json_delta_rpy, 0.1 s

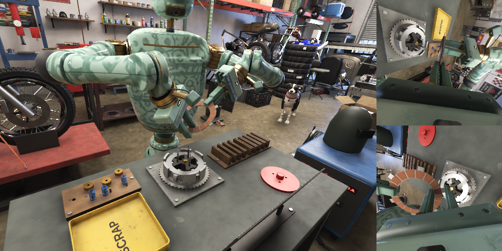R 516 -89 1060, -11 58 -81, 64 -58 -50, 27. L 467 -3 1115, 18 -79 -58, 11 -57 81, 3. Base. Camera 951 -299 1304, -81 39 -43, 40 91 6

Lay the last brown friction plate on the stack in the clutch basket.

{"right": {"grip": 0.00}, "left": {"position": {"x": -0.2, "y": -0.4, "z": 0.1}, "rotation": {"roll": 0.1, "pitch": 0.0, "yaw": 0.0}, "grip": 0.19}}
